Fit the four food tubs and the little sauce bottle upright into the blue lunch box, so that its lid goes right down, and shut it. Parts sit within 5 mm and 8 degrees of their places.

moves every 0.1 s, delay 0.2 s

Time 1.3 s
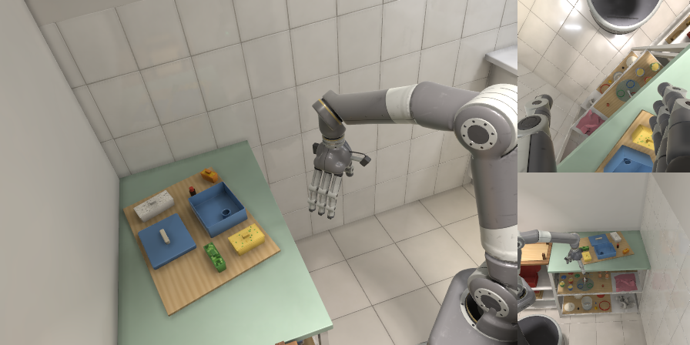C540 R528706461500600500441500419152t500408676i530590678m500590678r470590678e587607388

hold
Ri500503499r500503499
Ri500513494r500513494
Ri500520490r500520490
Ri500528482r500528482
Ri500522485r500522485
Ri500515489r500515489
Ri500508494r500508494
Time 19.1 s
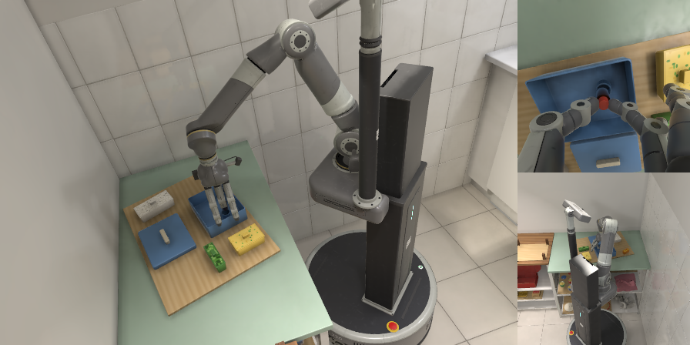C540 R432732492501600500526500403011t500481675i530597676m500516677r470597676e511612524

R501513500
R500509501
R500505501
R500502500
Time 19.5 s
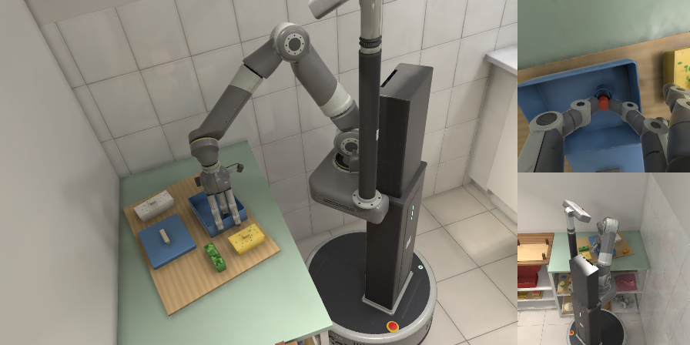C540 R432738492500600500526500403011t500481675i530597676m500516677r470597676e507613524

R500501500
hold
hold
hold
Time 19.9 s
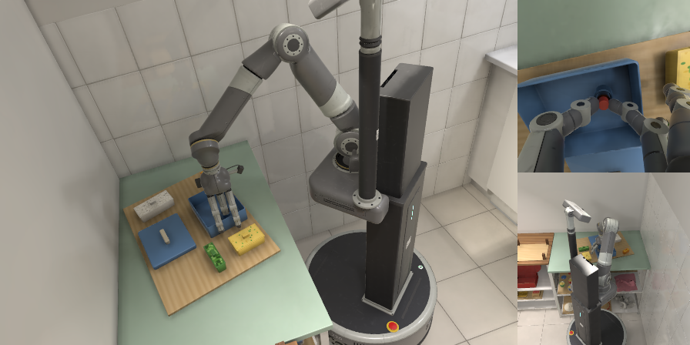C540 R432740492500600500526500403011t500481675i530597676m500516677r470597676e506614524

Rt500504499m500493498
R501501500t500501500m500499500
R501500500t500498500m500501500
R500497500t500497500m500503500
R500490500t500496500m500504500
R499482497500499500500t500492500i500508496m500509500r500508496
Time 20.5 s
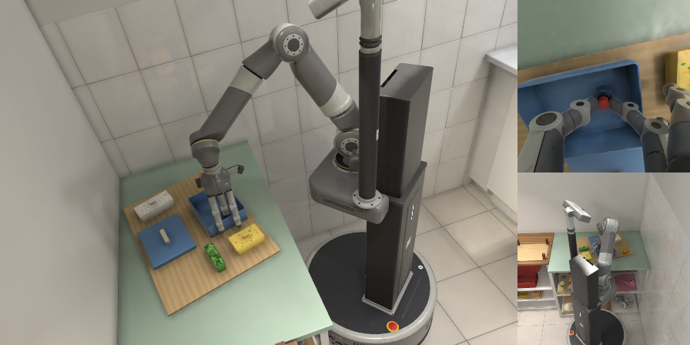C540 R432739492500600500526500403015t500480675i530597676m500518678r470597676e506614524

R497477485500497500500i500516491r500516491
R494476471500496500500t500494500i500520487r500520487
R492483457500494499500i500516488m500503500r500516488
R491491447500492499500i500510492r500510492
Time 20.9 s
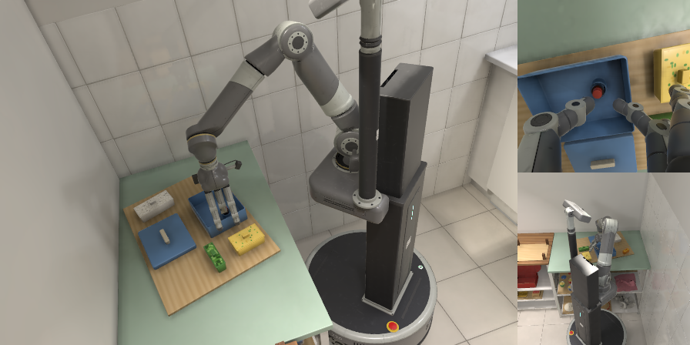C540 R431731487500600500529500404029t500473675i530608670m500525678r470608670e509612523

R490497443500491500500i500508493r500508493
R490500444500491501500i500508493r500508493
R491501448500492501500i500508493r500508492
R492501453500493500500i500509492r500509492
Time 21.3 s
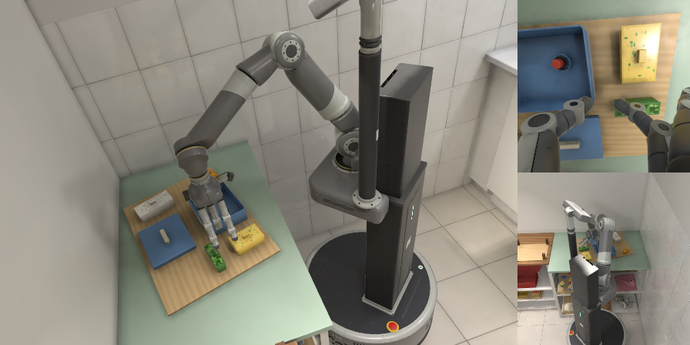C540 R428727463501600500540500409033t500471675i530618663m500527678r470618663e502616517

R494501465499495500500i500505496
R496501478499496501500i500504496r500505496
R498500490i500501499r500503497
Ri500501499r500501499
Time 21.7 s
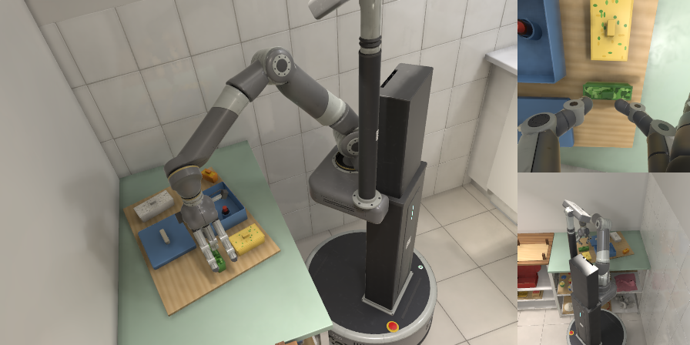C540 R426728445501600501549500413033t500471675i530624658m500527678r470624658e493622508

hold
hold
R501505501
R501512501
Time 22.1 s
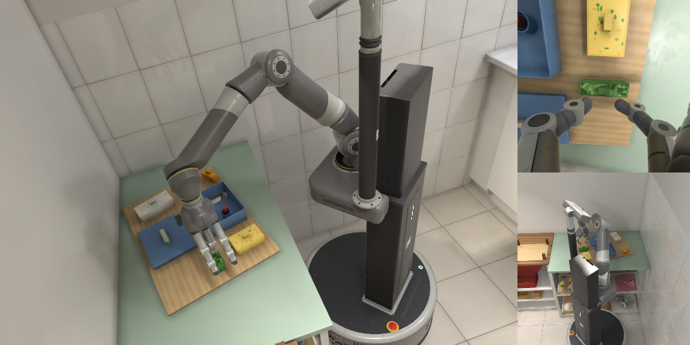C540 R425728443500600500550500413033t500471675i530625657m500527678r470625657e492623507

R500517501
R500519501
R500518500
R501515500
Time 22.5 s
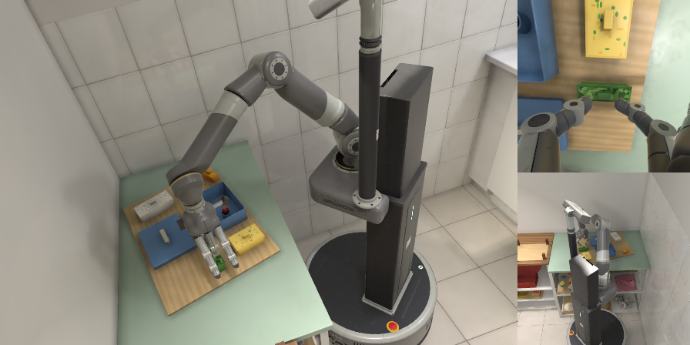C540 R426734444500600500550500413033t500471675i530625657m500527678r470625657e490624507

R500510501
R500505501
hold
Rt500499501
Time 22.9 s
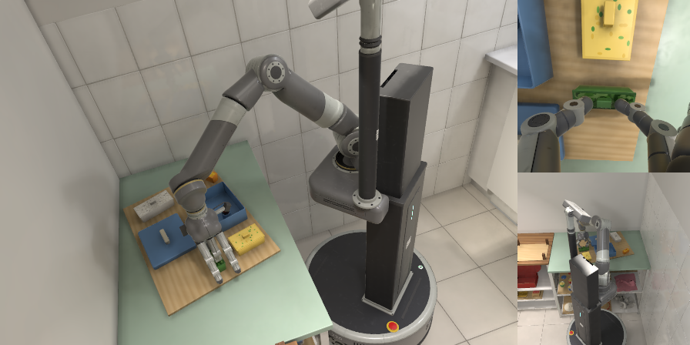C540 R426739444500600500550500413033t500471675i530625657m500527678r470625657e488626507

hold
Rm500500501
Rt500503501m500497501
Rt500504500m500496500
Rt500505500m500495500
Rt500506500m500495500
Rm500495500
